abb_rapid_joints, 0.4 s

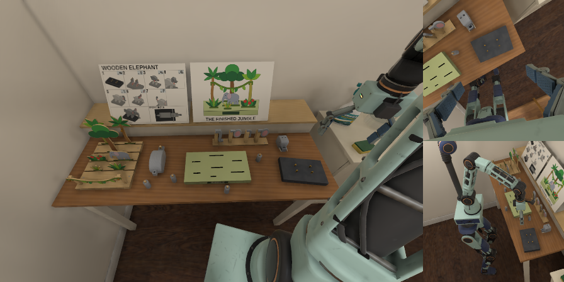R joints 3 13 -26 103 6 66 -31, 430 -187 339, 0 0 -100, 0 -100 0, 138. Torso joints 415. Base. Camera -6 153 745, 61 15 -78, 24 -97 0
MoveAbsJ [3.0,13.3,-25.5,102.5,6.3,65.5,-30.5], vmax, fine, tool0;
g_MoveTo 138.0;
Set_torso [414.9];
Set_base [0.0,0.0,0.0];

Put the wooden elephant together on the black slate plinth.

MoveAbsJ [-1.4,15.2,-22.5,105.8,6.7,60.2,-25.5], vmax, fine, tool0;
g_MoveTo 99.0;
Set_base [0.3,-0.1,0.0];
